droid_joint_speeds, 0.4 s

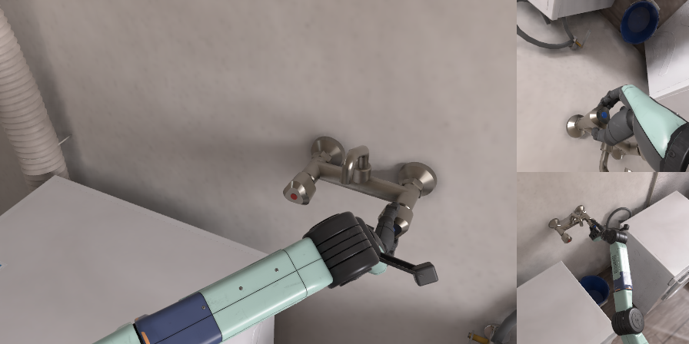R joints 103 -68 124 24 83 54 138, 321 866 1057, 0 100 0, 0 0 -100, 39, tips 15 19 125, 24 73 126, 6 73 126, -10 40 66, -21 39 60. Camera 456 178 1667, -38 70 -60, 88 48 0

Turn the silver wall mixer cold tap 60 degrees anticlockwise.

[-0.01, 0.01, 0.00, 0.02, 0.00, -0.01, -0.02, 0.79, 0.008, 0.088, -0.034, -0.006, -0.049, -0.016, -0.002, -0.047, -0.018, 0.000, 0.000, -0.006, 0.002, 0.000, -0.008]
